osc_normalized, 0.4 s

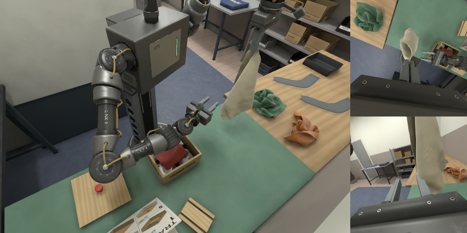R 416 -9 1075, 8 100 0, 100 -8 1, 40. L 479 97 1328, 0 0 -100, -14 -99 0, 2. Base. Camera 614 -568 1639, -37 52 -77, 79 62 4

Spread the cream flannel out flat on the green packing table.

[0.000, 0.000, 0.000, 0.000, 0.000, 0.000, 0.26, 0.000, 0.000, 0.000, 0.000, 0.000, 0.000, 1.00, 0.000, 0.000, 0.000]
